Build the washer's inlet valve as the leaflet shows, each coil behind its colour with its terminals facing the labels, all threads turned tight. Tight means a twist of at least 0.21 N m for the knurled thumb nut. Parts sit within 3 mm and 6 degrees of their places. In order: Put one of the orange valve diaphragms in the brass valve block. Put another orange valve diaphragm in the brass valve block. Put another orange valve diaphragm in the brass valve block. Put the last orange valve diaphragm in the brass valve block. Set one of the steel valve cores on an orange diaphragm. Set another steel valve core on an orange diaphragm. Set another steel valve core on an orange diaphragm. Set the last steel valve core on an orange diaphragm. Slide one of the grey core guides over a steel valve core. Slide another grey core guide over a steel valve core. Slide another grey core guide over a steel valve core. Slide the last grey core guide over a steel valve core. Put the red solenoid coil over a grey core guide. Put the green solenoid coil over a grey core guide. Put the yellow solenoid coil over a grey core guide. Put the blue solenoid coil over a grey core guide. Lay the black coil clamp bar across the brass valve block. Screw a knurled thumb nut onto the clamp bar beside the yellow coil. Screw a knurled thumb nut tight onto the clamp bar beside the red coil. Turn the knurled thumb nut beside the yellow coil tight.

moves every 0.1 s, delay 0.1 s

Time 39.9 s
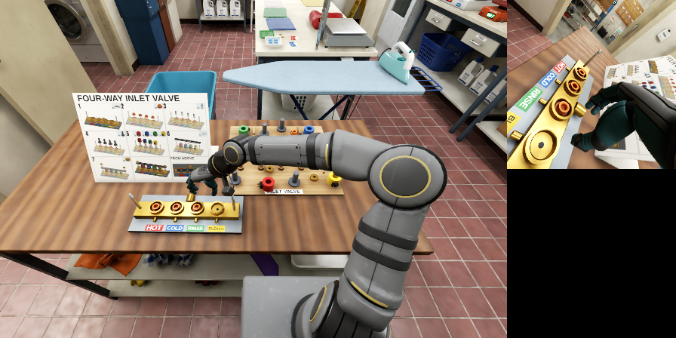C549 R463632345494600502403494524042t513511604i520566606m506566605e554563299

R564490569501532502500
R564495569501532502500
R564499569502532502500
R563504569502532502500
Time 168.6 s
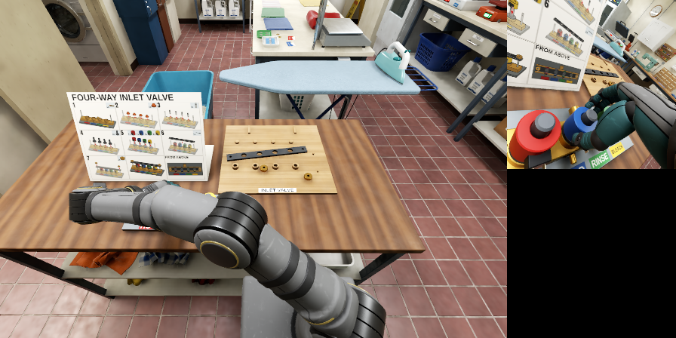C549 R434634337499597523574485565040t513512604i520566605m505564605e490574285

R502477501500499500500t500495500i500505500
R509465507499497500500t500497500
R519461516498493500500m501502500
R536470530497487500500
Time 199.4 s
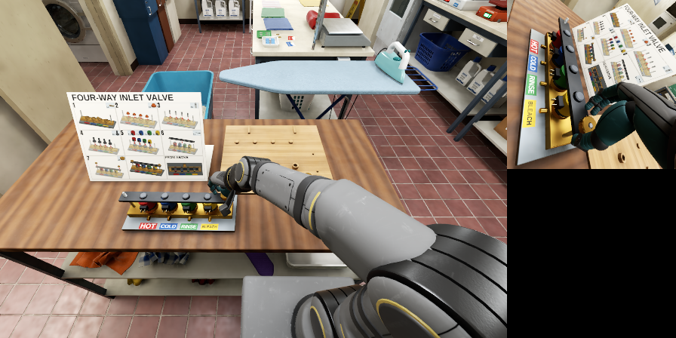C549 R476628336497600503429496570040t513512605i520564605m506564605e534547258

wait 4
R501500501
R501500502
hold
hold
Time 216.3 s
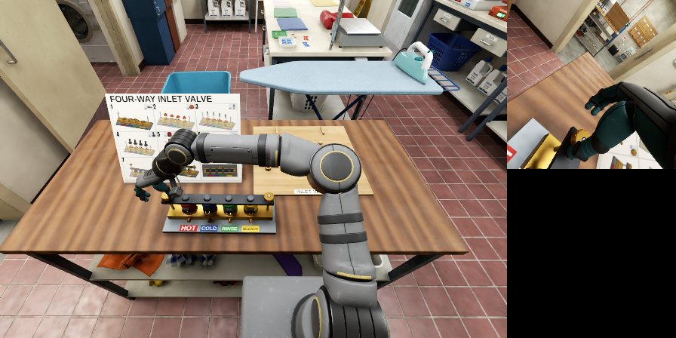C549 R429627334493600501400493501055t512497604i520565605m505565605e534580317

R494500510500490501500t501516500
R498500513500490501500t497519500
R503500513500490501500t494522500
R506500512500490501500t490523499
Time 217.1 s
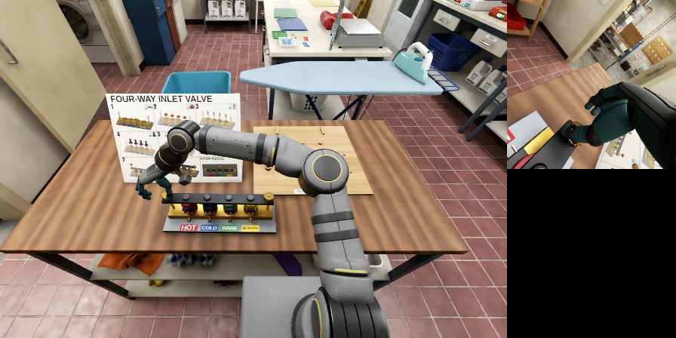C549 R430627337494600498402494482039t530513603i520565605m505565605e532587321

R513502500501493499500t478515498e508507503
R515504504501496497500t479512498
R513504507501498497500t480509498
Rt477507497
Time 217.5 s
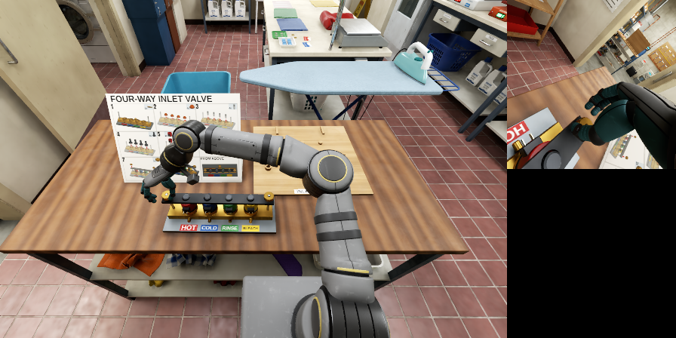C549 R435628335495600498403495475031t519521604i520565605m505565605e535588322

Rt481506496
Rt489503497
Rt497498499
Rt509491503
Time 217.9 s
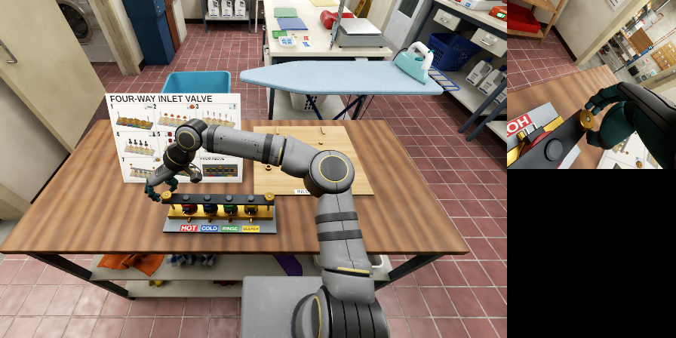C549 R436628336497600499403497474026t498526600i520565605m505565605e536589321

R500499500t512489504
R494497497t513491504
R488496494500500501500
R488496491
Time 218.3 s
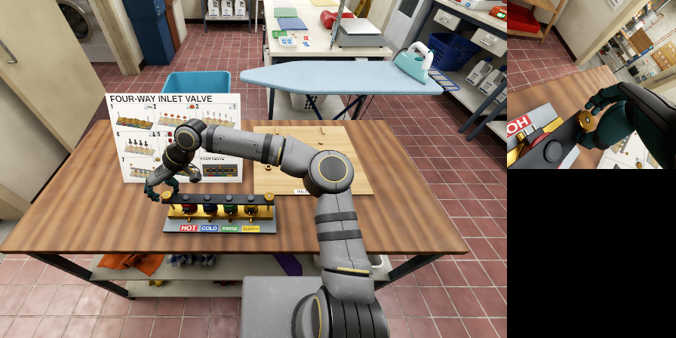C549 R435628336497600499403496474036t510516604i520565605m505565605e536589321

R491497488500500502500t502499500
R493498487
R492498487499500502500t504506499
R489499491499500502500t504510499
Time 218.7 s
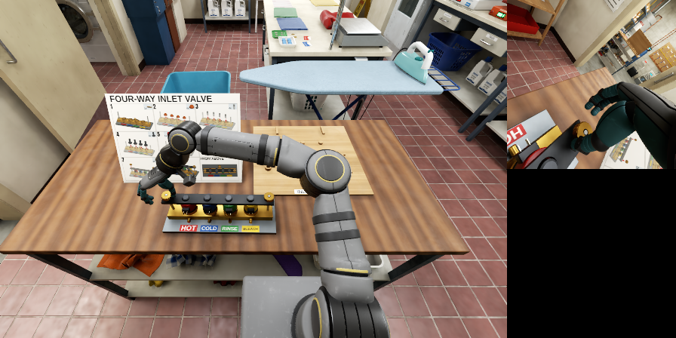C549 R432627333495600499404495474046t511506605i520565605m505565605e534588321

R487499496t503513499
R487500503500500502500t500514499
R489500509t497513499
R493500514t494510499
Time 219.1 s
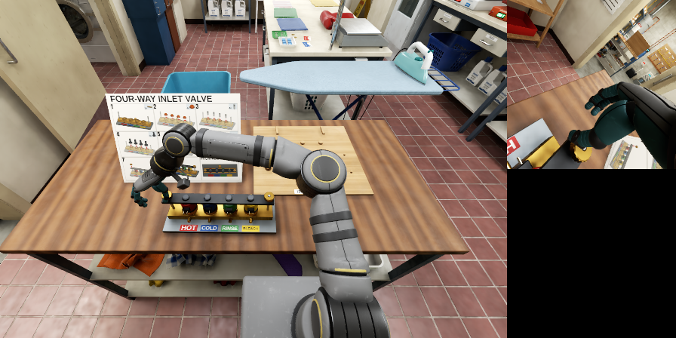C549 R429627332494600498404493474038t520514604i520565605m505565605e532588321

R497500516t492506499
R503500516t491501500
R508500513t491496501
R513501509t493493502
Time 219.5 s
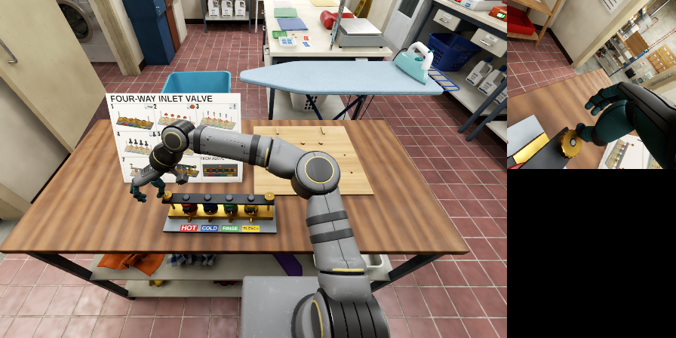C549 R427627336493600498404493474027t514525602i520565605m505565605e529589321

R515501504t494489502
R515501498t497487502
R514501493t501484502
R510501488t505483502
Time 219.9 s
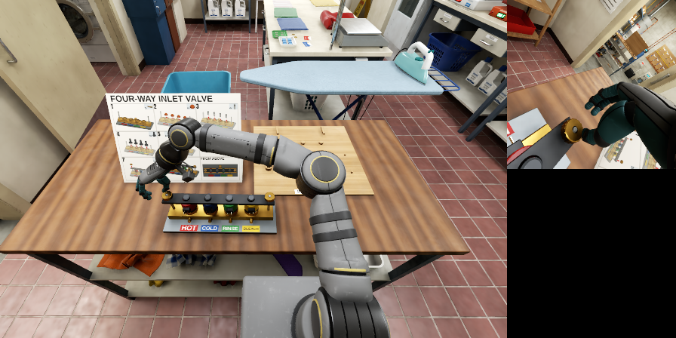C549 R431627337493600499404493474029t504523603i520565605m505565605e532589321

R506501485t508486502
R499500485t512492501
R494500487t512499501
R490499492t510504500
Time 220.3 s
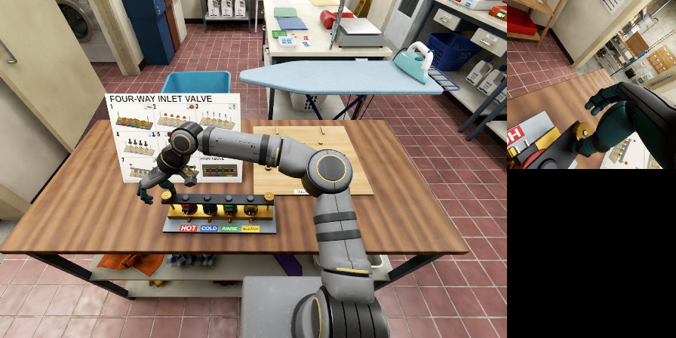C549 R432627333493600499404493474049t509503604i520565605m505565605e535588321

R488499495t507508500
R489493495t503510500e489502500
R493489495t499511500e493499499
R511488506500500498500t497510500e505499500
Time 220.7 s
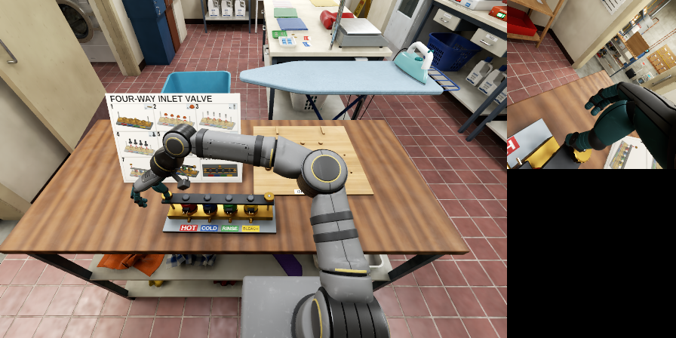C549 R428627331493600499404493474043t519509605i520565605m505565605e532587321

R528492518501499497500t496507499
R530499520501500497500t496502500
R522506515t495498500
R510511507
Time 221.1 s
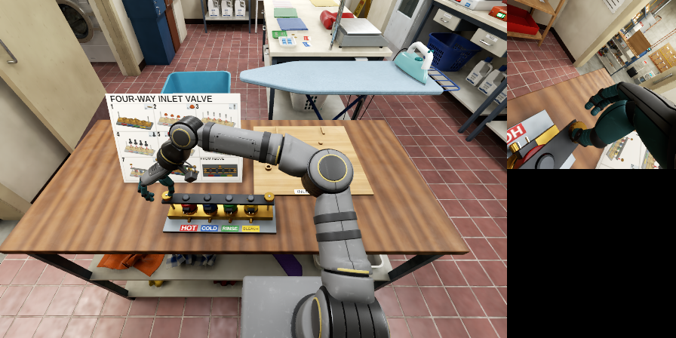C549 R434625335495600499404495474036t515516604i520565605m505565605e535587321

R504512502500500499500
R502509501
R501505500
hold
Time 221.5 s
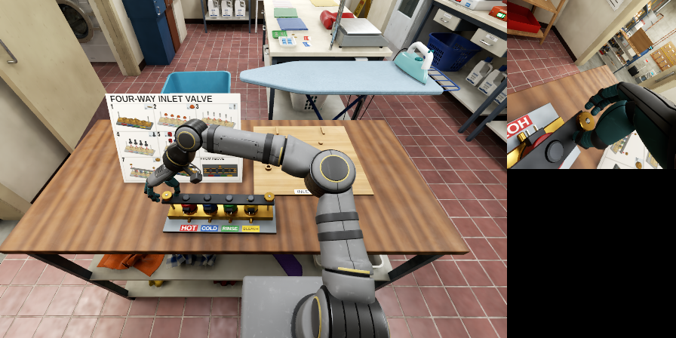C549 R436628336497600499403497474037t513515604i520565605m505565605e536588321

hold
hold
R494498499
R488496497500500501500
R487496493
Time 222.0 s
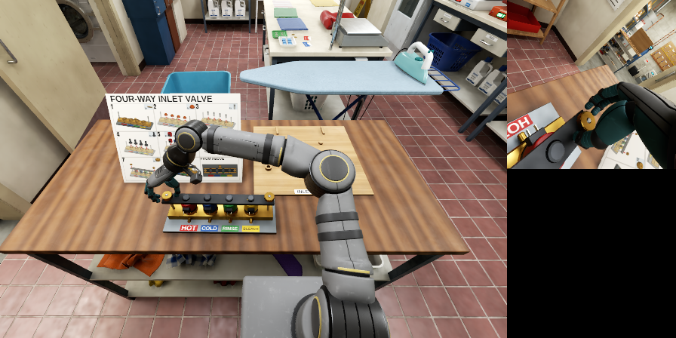C549 R436629336497600499403497474038t513514604i520565605m505565605e536588321

R491497490499500502500
R493498488
R492498488499500502500t501507500
R489498491499500502500t502510500
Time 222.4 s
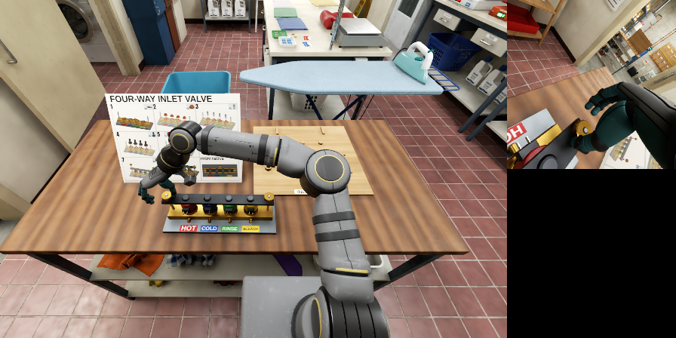C549 R432628334495600499404495474045t511507604i520565605m505565605e534588321

R486498495t501512500
R487493495t499515499
R491489496t496516499
R510489507501499499500t494513498
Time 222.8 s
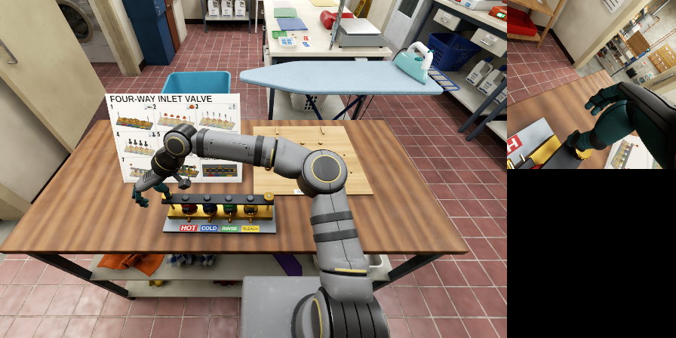C549 R429627331494600498404494474043t518509605i520565605m505565605e531588321

R527492518501499498500t494508499
R530499520501500497500t499498500e519503502
R522505514t500493501
R510510506t501493501
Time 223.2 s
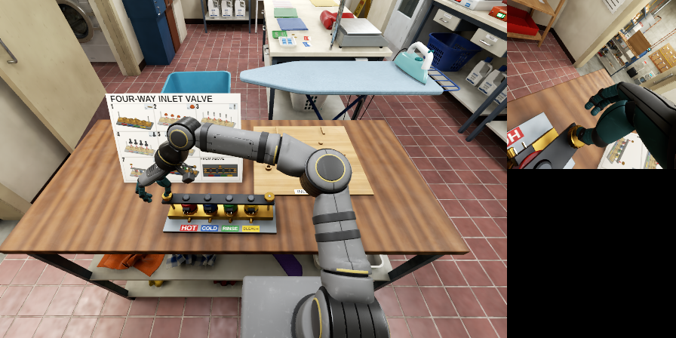C549 R434625334496600499404495474031t512521604i520565605m505565605e534587321

R503512502
R501510501
Rt500499500
R501502500
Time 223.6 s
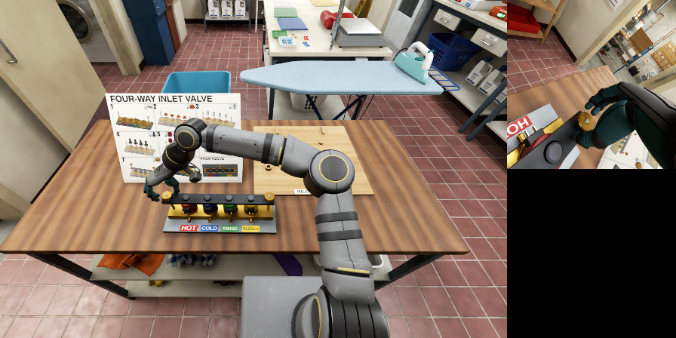C549 R436628336497600499403497474037t513515604i520565605m505565605e536588321

hold
hold
R501499501t500503500i500497500m500497500
Rt500505500i500495500m500495500
R501499502501499501500i500495500
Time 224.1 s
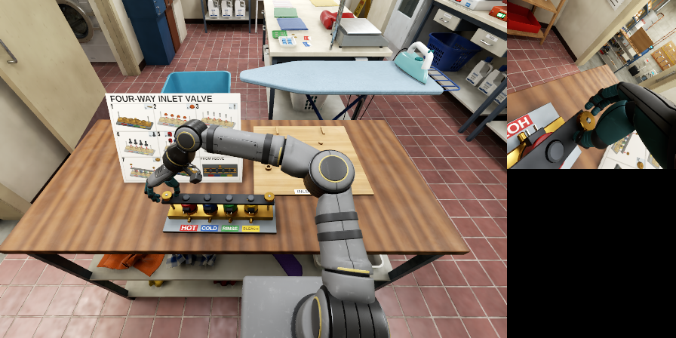C549 R436629336497600499403497474035t512516604i520564605m505564605e536589321

Rt500504500i500494500m500495500
Rt500504500i500494500m500495500
R501500500500502500500t500504500i500494500m500495500
R501500500500511500500t500504500i500499500m500495500
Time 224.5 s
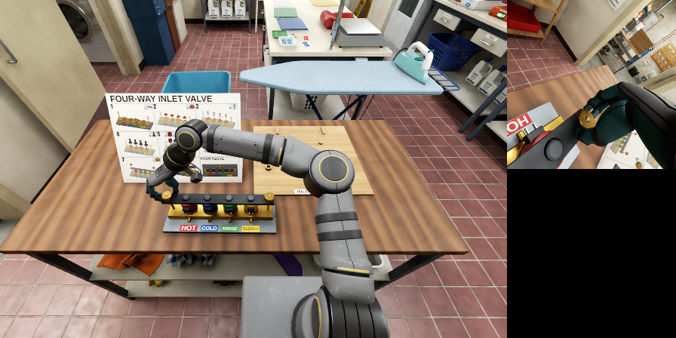C549 R436628336496600500404496473024t513520605i520557606m505557605e536589321

R501500500500522500500t500499500m500495500
R502500499500530500500t501505499i499496499m500498499
R502500499500534500500t502514496i498490497m500495497
R502500499499536501500t503524492i498487496m500491495
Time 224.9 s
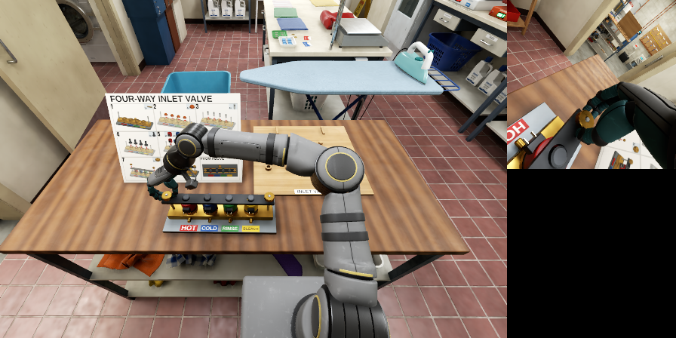C549 R436629336497600501400497495022t512521605i520556606m505555606e538584319

R502499499500536501500t504525491i498487496m500489495e497456470
R501499499500537501500t505524492i498487496
R501499499500537500500t507523492
R501499499500537500500m499489496
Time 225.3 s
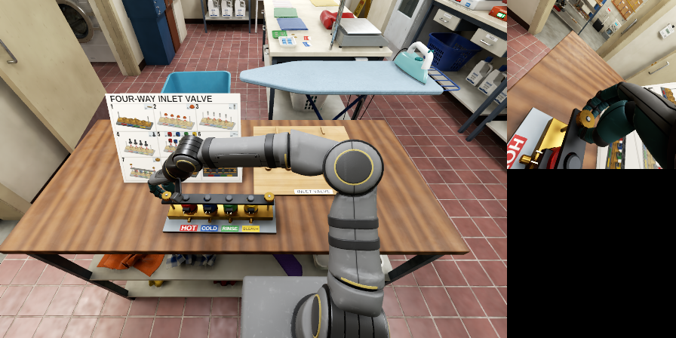C549 R436629336497600502405496532019t509523604i521555605m506555605e539571311

R501499499500537500500t508523492
R501499499500537500500
R501499499500537500500
R500499499501537501500e475489476
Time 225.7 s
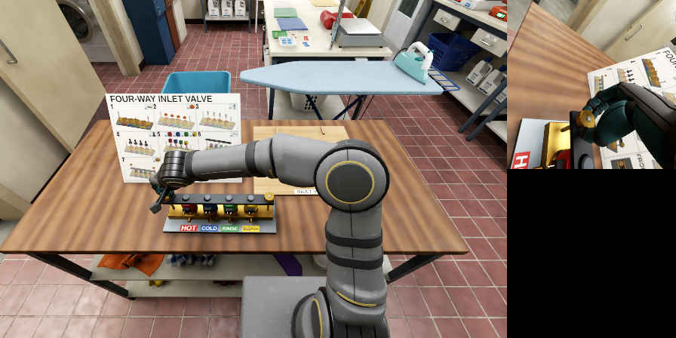C549 R436629336498600502424497565019t509523604i521555605m505555605e531559298

R500499499501537501500t509522492i498486496
R500499499501537501500
R500499499501537500500
R500499499500537500500t510523492
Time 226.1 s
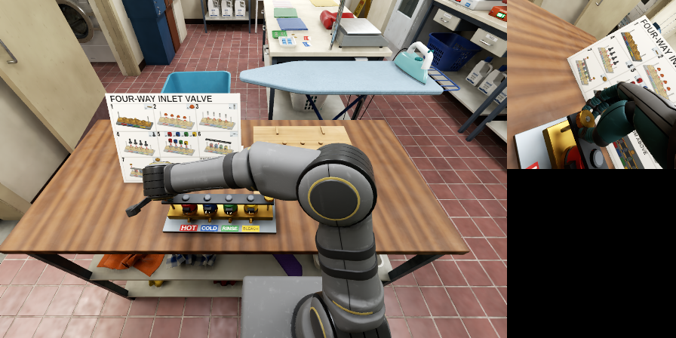C549 R436629336498600503454496589018t509523604i522555606m505554605e524557292

R499499499500537500500
R499499499500537500500
R499499499500537499500
R499499499500537499500t511524491i496486495
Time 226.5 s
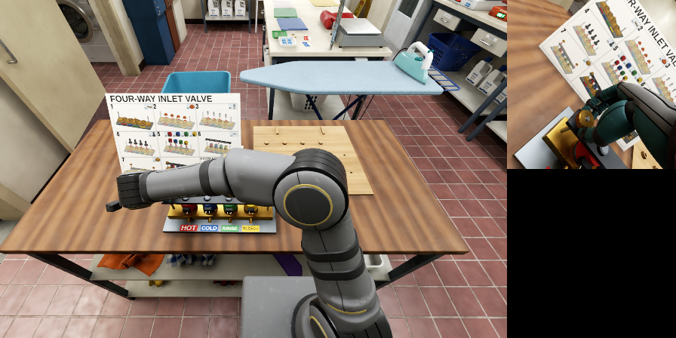C549 R436629336499600503491497600018t509523604i522555606m505554605e516559292

R499499499500536499500
R500499499501527499500
hold
hold
